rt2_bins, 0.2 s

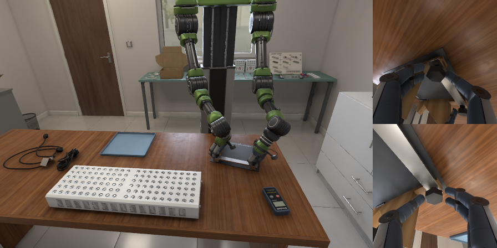R 498 -67 55, -22 -22 -95, 70 -72 0, 40, tips 0 -29 145, 12 28 147, -12 28 147. L 572 121 53, -34 -6 -94, 55 -82 -15, 40, tips 0 29 145, 12 -28 146, -12 -28 146. Base. Camera 1424 -205 704, -89 -2 -45, -1 100 -3

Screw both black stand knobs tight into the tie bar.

0 128 128 128 128 128 128 174 128 128 128 128 128 128 128 128 128 128 128 128 129 129 128 174 128 128 128 128 128 128 128 128 128 128 128 128
